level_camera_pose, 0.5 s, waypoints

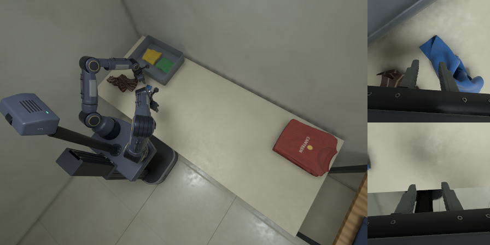R -350 1079 461, 0 100 0, 83 0 -56, 44. L -504 1233 791, 0 100 0, 32 0 -95, 34. Base. Camera 1341, -12 94 31, 99 13 0
R412770365500600500583500444044 L374808448500600500532500405034 B500500500

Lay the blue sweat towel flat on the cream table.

L374811449500600500517500402034
